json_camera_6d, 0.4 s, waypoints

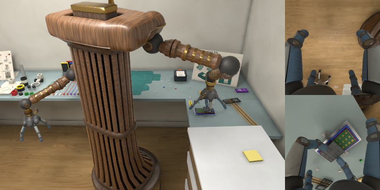R 504 106 1805, 5 85 52, 4 -52 85, 47, tips 0 -34 164, 132 0 168, 0 33 163, -133 0 168. L -859 306 1883, 4 85 52, 75 -37 55, 195, tips 0 110 179, 110 0 179, 0 -110 179, -110 0 179. Base. Camera 1866, -4 -85 -52
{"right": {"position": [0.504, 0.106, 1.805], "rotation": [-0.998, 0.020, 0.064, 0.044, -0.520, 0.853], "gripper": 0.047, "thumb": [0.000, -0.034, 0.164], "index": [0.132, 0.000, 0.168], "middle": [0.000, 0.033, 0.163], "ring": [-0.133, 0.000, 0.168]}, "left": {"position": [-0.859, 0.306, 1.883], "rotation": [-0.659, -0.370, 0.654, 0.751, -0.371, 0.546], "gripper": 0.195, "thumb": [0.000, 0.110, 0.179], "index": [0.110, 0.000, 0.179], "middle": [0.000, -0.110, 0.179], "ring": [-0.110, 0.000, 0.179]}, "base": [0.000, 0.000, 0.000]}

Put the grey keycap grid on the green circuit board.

{"right": {"position": [0.455, 0.108, 1.814], "rotation": [-0.997, -0.001, 0.082, 0.070, -0.522, 0.850], "gripper": 0.032, "thumb": [0.000, -0.033, 0.163], "index": [0.133, 0.000, 0.167], "middle": [0.000, 0.030, 0.161], "ring": [-0.132, 0.000, 0.168]}, "left": {"position": [-0.859, 0.306, 1.883], "rotation": [-0.659, -0.370, 0.655, 0.751, -0.371, 0.547], "gripper": 0.195, "thumb": [0.000, 0.110, 0.179], "index": [0.110, 0.000, 0.179], "middle": [0.000, -0.110, 0.179], "ring": [-0.110, 0.000, 0.179]}, "base": [0.000, 0.000, 0.000]}
